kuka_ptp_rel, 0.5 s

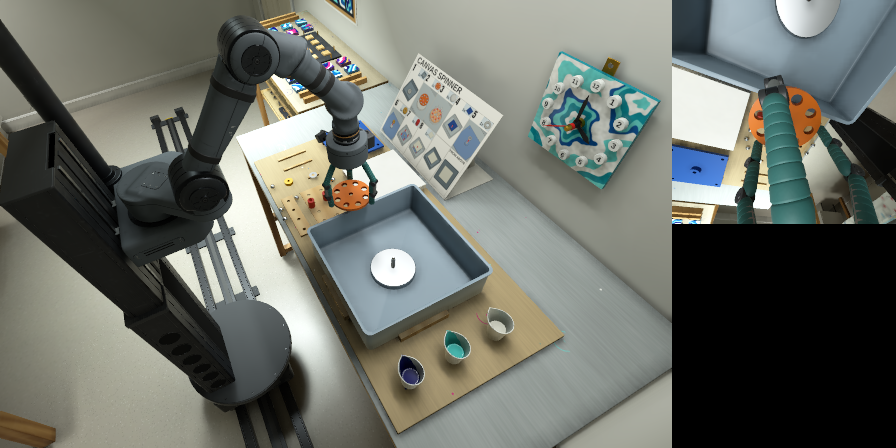R joints 45 -46 30 111 -11 44 13, 519 -104 978, 0 1 -100, -42 -91 -1, 110. Torso joints 828. Base. Camera 228 -768 1737, 21 60 -77, 90 -43 -9

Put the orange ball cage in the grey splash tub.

PTP_REL {A1 6.42, A2 9.28, A3 5.21, A4 -13.05, A5 -2.82, A6 9.20, A7 -17.85}
GRIP(103.1)
